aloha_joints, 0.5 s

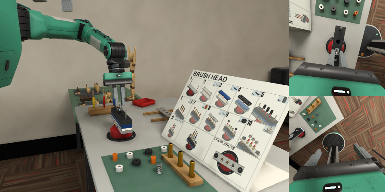R joints 98 38 -60 123 -64 115 -87, 396 -152 453, 0 0 -100, 0 -100 0, 110. L joints 87 73 -105 128 81 -62 -12, 442 291 138, 10 -23 -97, -93 -38 0, 14. Torso joints 687. Base. Camera 574 -592 381, -4 97 -24, 100 4 -1
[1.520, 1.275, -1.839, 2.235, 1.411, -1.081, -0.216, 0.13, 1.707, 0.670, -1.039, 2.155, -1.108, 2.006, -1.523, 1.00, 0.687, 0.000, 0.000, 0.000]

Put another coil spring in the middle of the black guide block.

[1.509, 1.272, -1.841, 2.229, 1.408, -1.065, -0.218, 0.00, 1.707, 0.670, -1.039, 2.155, -1.108, 2.005, -1.523, 1.00, 0.687, 0.000, 0.000, 0.000]
